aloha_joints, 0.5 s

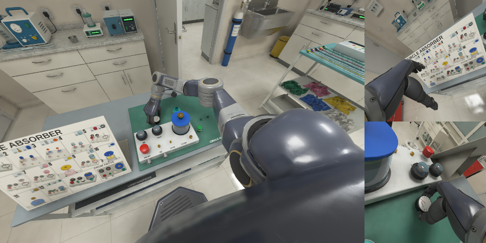R joints 16 75 -93 31 121 -87 -111, 560 -124 37, 0 0 -100, -50 86 0, 43, tips 15 18 124, 24 76 125, 6 76 125, -10 40 63, -21 39 57. L joints -91 -67 146 124 83 -114 16, 319 370 309, 0 0 -100, -100 0 0, 96, tips 15 12 123, 21 -106 124, 4 -106 125, -13 -107 122, -28 -104 102. Torso joints 556. Base. Head -30 54. Camera 97 -36 628, 51 -30 -81, -50 -86 0
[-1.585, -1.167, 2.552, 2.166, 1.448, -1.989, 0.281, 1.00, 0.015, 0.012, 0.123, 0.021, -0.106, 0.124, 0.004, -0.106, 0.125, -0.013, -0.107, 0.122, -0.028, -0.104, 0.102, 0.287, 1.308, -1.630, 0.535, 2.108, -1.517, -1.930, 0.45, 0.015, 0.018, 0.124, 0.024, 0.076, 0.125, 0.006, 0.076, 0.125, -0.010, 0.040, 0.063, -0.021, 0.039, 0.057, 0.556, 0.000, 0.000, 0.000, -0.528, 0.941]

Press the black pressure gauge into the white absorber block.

[-1.585, -1.167, 2.553, 2.166, 1.449, -1.990, 0.281, 1.00, 0.015, 0.012, 0.123, 0.021, -0.106, 0.124, 0.004, -0.106, 0.125, -0.013, -0.107, 0.122, -0.028, -0.104, 0.102, 0.298, 1.322, -1.623, 0.557, 2.106, -1.525, -1.912, 0.29, 0.017, 0.038, 0.120, 0.023, 0.067, 0.124, 0.006, 0.065, 0.123, -0.010, 0.041, 0.058, -0.021, 0.039, 0.053, 0.556, 0.000, 0.000, 0.000, -0.528, 0.941]
